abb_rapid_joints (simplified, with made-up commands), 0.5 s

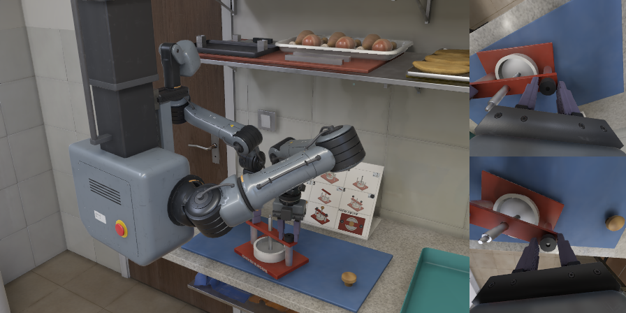R joints 123 41 -126 123 -66 13 -35, 407 -212 135, 0 0 -100, 38 -92 0, 38. L joints 108 2 -107 94 -72 17 156, 434 -43 134, 0 0 -100, 45 90 0, 38. Torso joints 429. Base. Camera -685 -994 951, 68 63 -38, 67 -74 -3
T_ROB_R: MoveAbsJ [122.9,40.8,-125.8,123.5,-66.0,13.4,-34.8], v10, fine, tool0;
T_ROB_R: g_MoveTo 37.7;
T_ROB_L: MoveAbsJ [108.3,2.2,-107.0,94.2,-72.4,17.0,155.5], v10, fine, tool0;
T_ROB_L: g_MoveTo 37.5;
Set_torso [428.7];
Set_base [0.0,0.0,0.0];

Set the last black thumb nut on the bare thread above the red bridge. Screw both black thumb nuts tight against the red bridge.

T_ROB_R: MoveAbsJ [122.0,41.3,-124.7,123.4,-67.0,13.0,-17.6], v10, fine, tool0;
T_ROB_R: g_MoveTo 18.1;
T_ROB_L: MoveAbsJ [110.4,1.4,-109.6,94.5,-69.4,19.0,138.9], v30, fine, tool0;
T_ROB_L: g_MoveTo 22.9;
Set_base [0.1,0.0,0.0];
